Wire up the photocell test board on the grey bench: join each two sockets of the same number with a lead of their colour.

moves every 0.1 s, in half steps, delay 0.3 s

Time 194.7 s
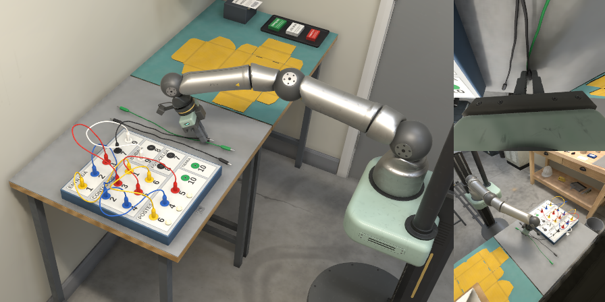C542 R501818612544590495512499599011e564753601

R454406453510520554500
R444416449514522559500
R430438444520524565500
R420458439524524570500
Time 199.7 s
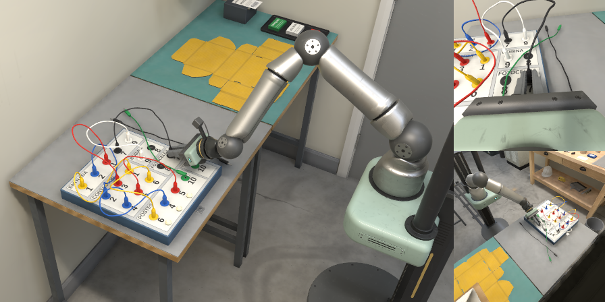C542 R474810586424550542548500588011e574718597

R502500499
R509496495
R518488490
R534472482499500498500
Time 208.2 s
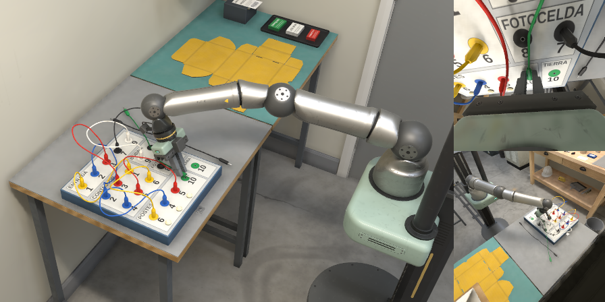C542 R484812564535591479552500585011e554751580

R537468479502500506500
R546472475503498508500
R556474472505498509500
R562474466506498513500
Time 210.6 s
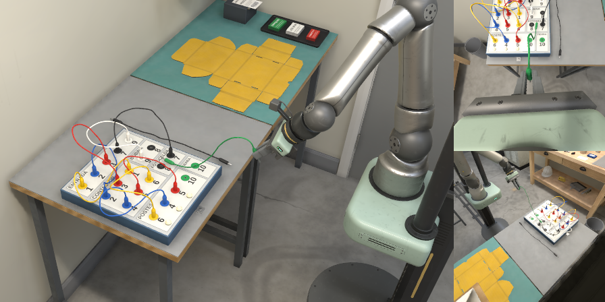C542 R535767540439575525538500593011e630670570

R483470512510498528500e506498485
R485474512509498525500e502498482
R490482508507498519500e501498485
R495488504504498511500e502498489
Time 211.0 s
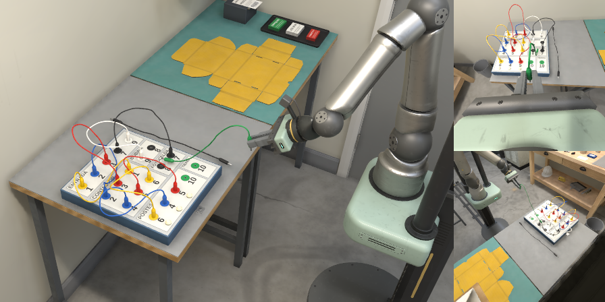C542 R531760543422555530535500594011e634669565

R499494503502500506500e502498493
R499498503
hold
hold
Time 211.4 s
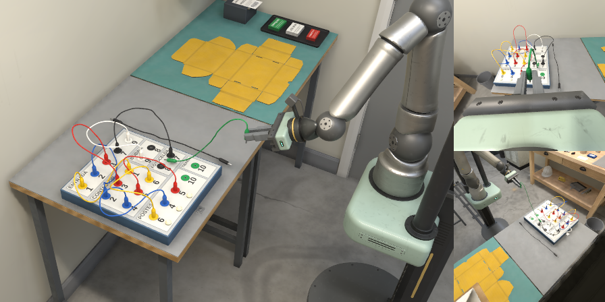C542 R528755545414541531534500594011e634669562

hold
hold
hold
hold
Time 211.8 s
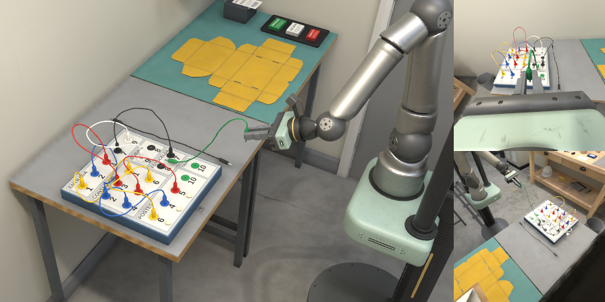C542 R528755545414541531534500594011e634669561

R503496508
R506492517
R510484535500498500500
R516476545
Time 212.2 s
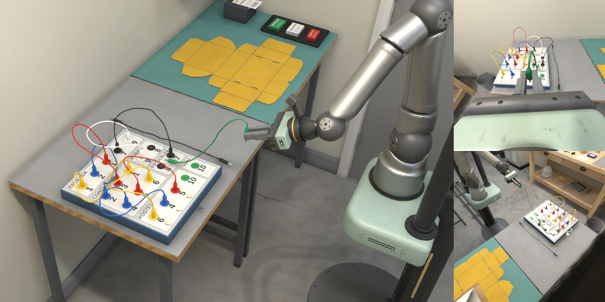C542 R528755545414541531534500594011e634669561

R518470557
R518468559
R520468563e556538587
R519470566501498502500e562538576
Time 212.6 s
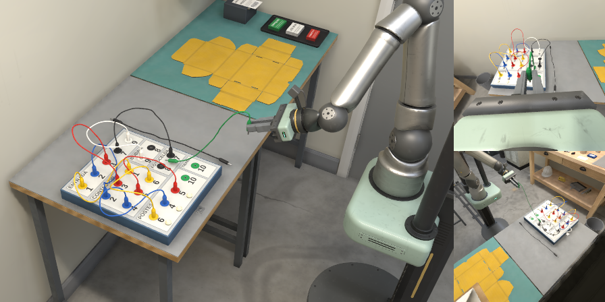C542 R530752552414541530533500594011e635672581

R515474569e563540567
R513478574
R510480577
R508480578
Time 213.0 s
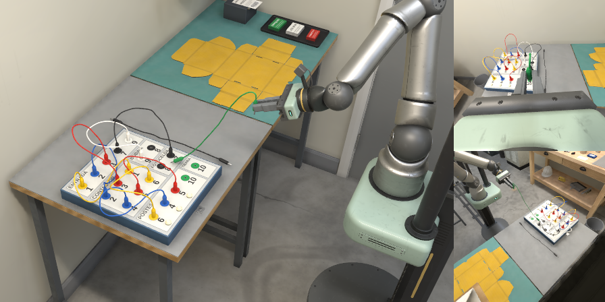C542 R535745566414540530533500595011e647681601

R508480578
R510482577500500500500
R510486577
R508490578500498500500
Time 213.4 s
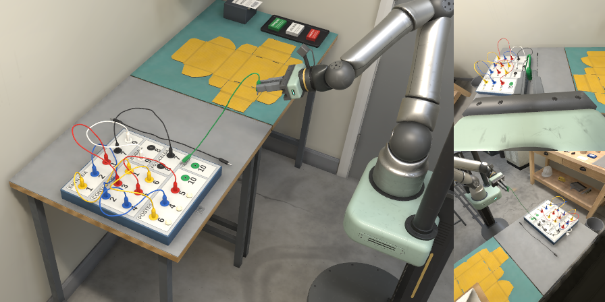C542 R537740583413540529532500595011e661690612

R507494574
R507500574
R506502572
R506502572
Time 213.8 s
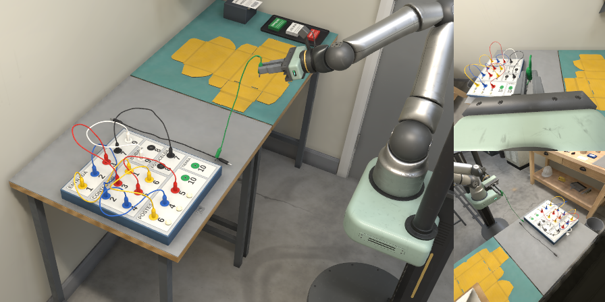C542 R539737600413540529531500595011e673698617

R505502570
R505504562
R503502546
R501500527
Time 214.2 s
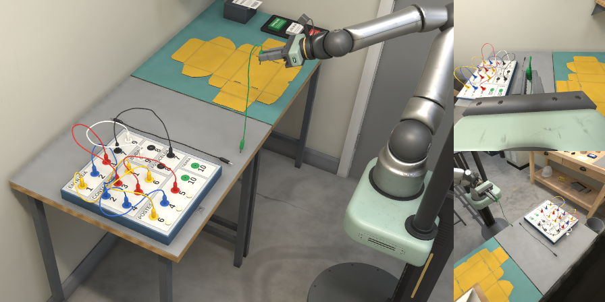C542 R541737616413540528531500595011e679704619

R501502515
hold
hold
R500498500500498500500
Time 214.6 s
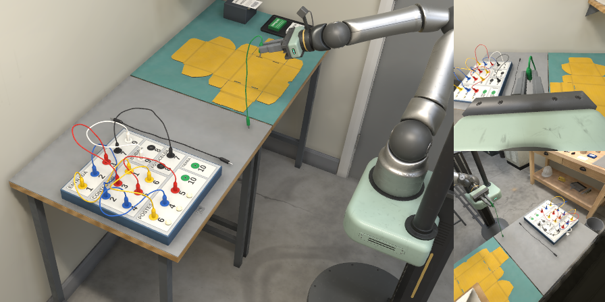C542 R541738626413540528531500595011e682706620

hold
hold
hold
R490508497
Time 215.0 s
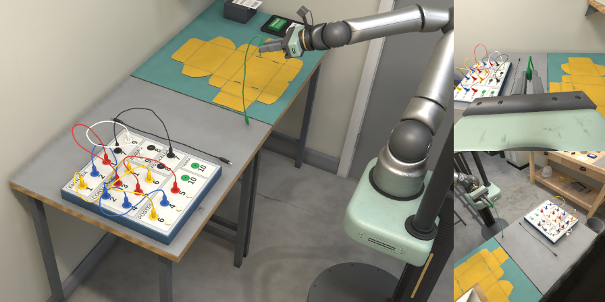C542 R541738627413540528531500595011e682706620

R477518495
R458534494
R442544491500502500500
R430552488
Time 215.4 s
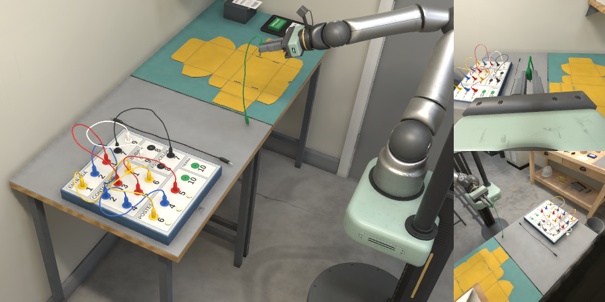C542 R541738627413540528530500595011e681706620

R430554486500502500500
R433554483
R434554474
R438552462500502500500
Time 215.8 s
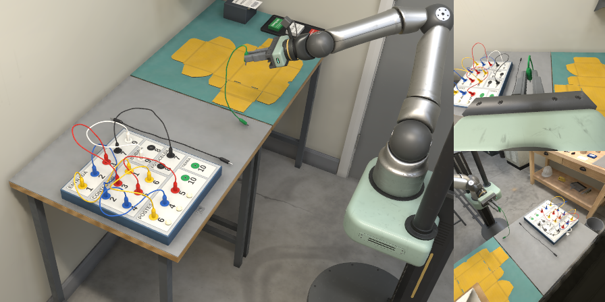C542 R529747625413540528531500595011e667711630

R442554450
R445554441
R446554436500502500500
R448548429e398536498
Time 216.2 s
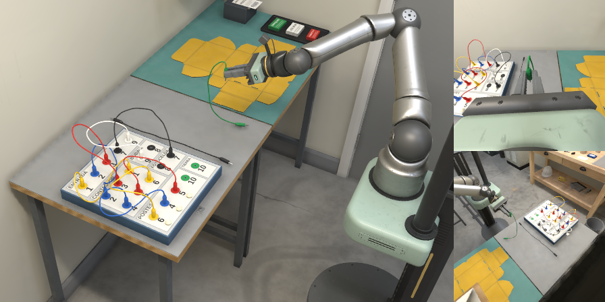C542 R516758621413540529532500595011e647719637

R452544422e399534489
R460536408e396526475
R463526394500502500500e392518463
R468522388
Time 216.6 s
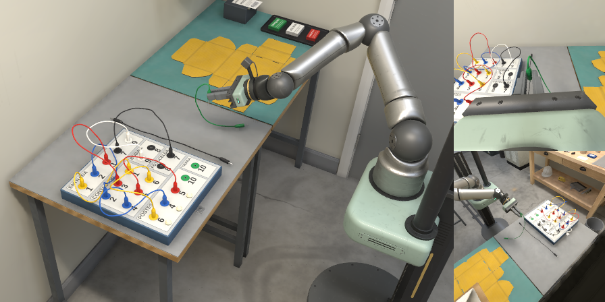C542 R502771605414540530533500594011e625727639

R467522387
R469524392
R472530402500502500500
R483548432
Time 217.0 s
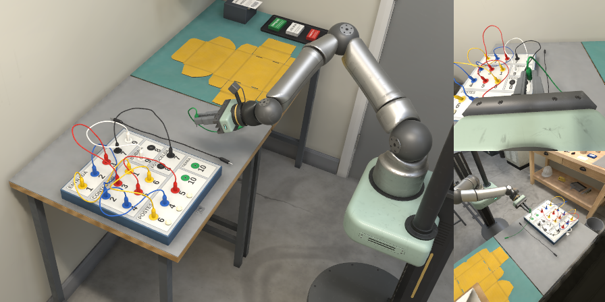C542 R493777583414540531534500594011e601731631

R491566461e453550474
R497576484
R499578496
R501564502
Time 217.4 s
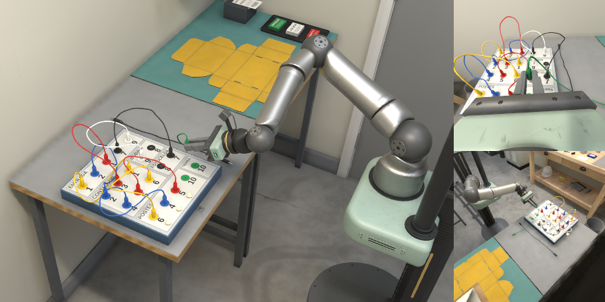C542 R487785563414540532535500594011e582736619

R500546500
R500528500
R500514500
R500506500
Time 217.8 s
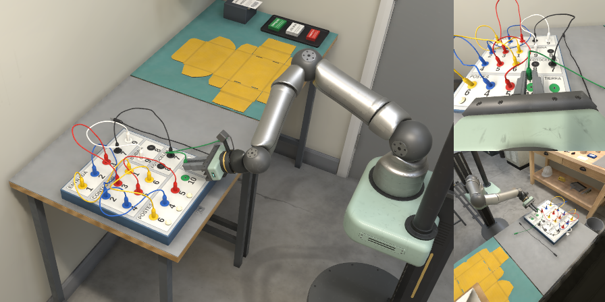C542 R487801561414540532535500594011e577746617

hold
hold
hold
hold
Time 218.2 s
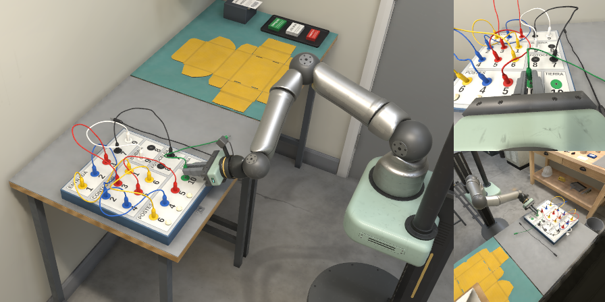C542 R487805561414540532535500594011e576749617

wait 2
R501502502
R501504502499500498500
R500508500
R500512500501500497500
R500512500
R500508500
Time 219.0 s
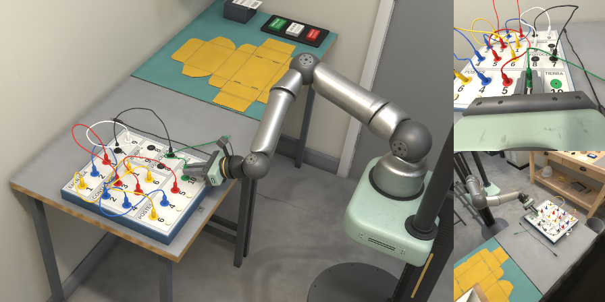C542 R487805561414541532535500594011e576749617

R502506499
hold
hold
R502516499499500496500
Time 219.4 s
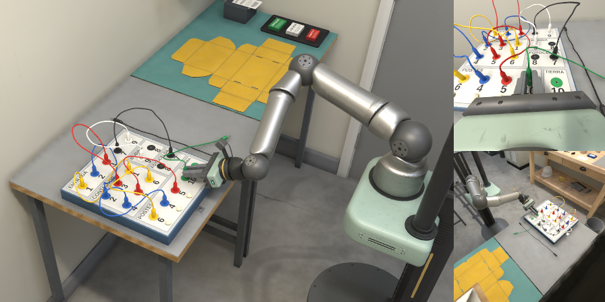C542 R487807561415541532535499594011e576750617

R504526499498500494500
R504532499
R504532499498500494500
R504532499
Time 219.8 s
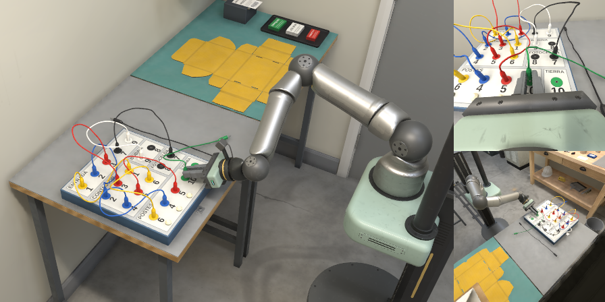C542 R487808561415541532535500594011e575750617

hold
hold
R502512499498500494500
R500500500499500496500
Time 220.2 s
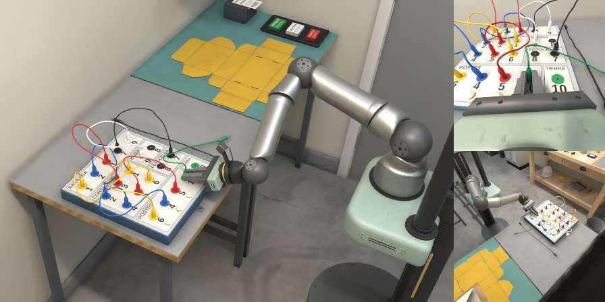C542 R487810561414540532535500594011e575752617

R500498500499500498500
hold
hold
R500498500500500500510
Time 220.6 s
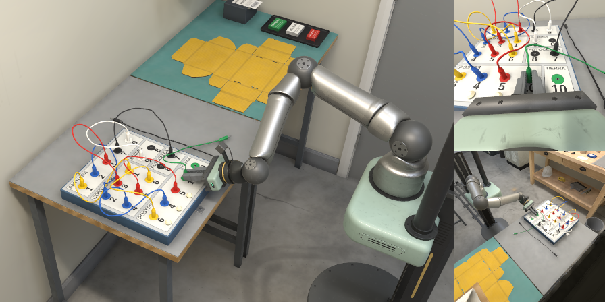C542 R487810561415541532535500594011e575752617

R500498500500500500509
hold
hold
R502500499
R509496497
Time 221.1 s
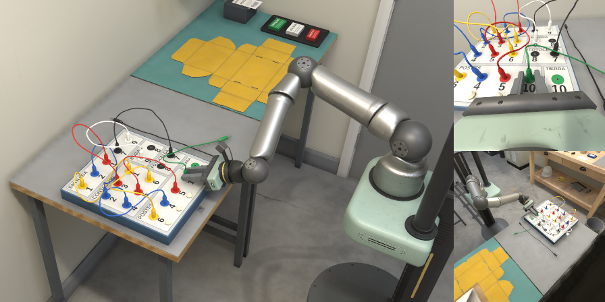C542 R487810561415541532535500594020e575752617

R521490493
R537478485499498496500
R554466479497498492500
R566450477494496483500
R567440479491496474500e534446520
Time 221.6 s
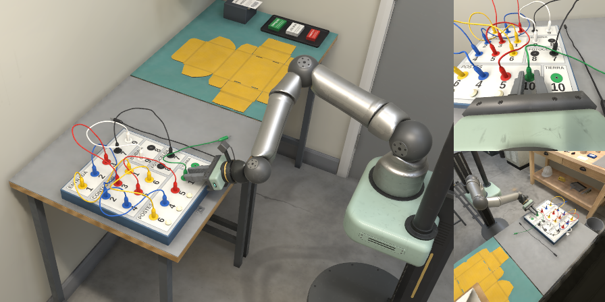C542 R489809560415541532535500594020e576751617

R556444491489492462500e547446526
R542456506487488451500e555450532
R527470529484486442500e558462533
R512482547485484438500e548482530
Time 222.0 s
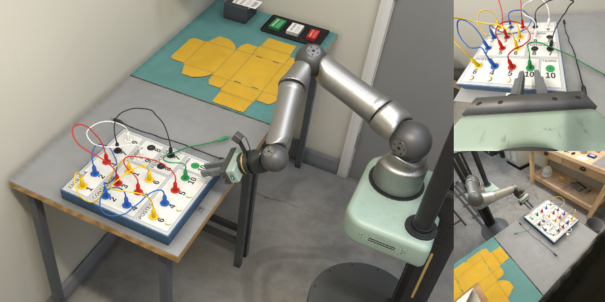C542 R503799555420553528532500595020e581741620

R503488564487478437500e534502526
R502492578490474440500e519514519
R502500590492470448500e509522514
R499506602496466453500e501526510
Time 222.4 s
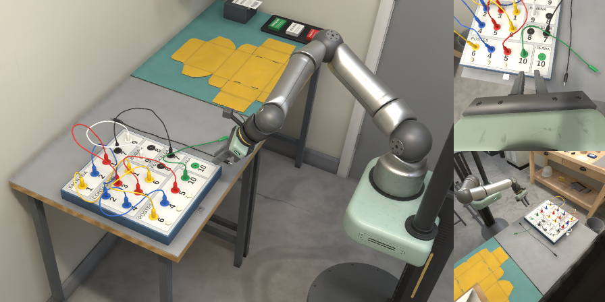C542 R509792561446583514522498597020e592733627

R497510613501464460500e495520504
R495512614505462465500e486518496
R496512611508464461500e468512481
R499512602512468456500e453490461
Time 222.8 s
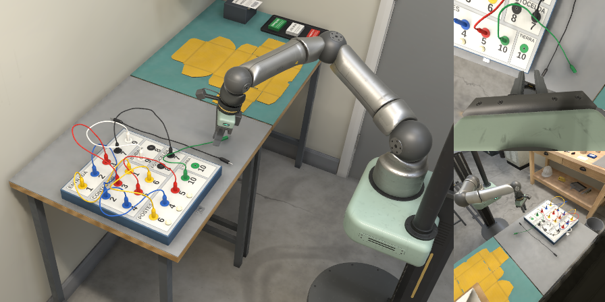C542 R509791581482598500500500600020e595737630

R507520580513474457500e450478454
R511526557513480464500e456476454
R512526534510488475500e470486468
R509520514508494487500e485490482
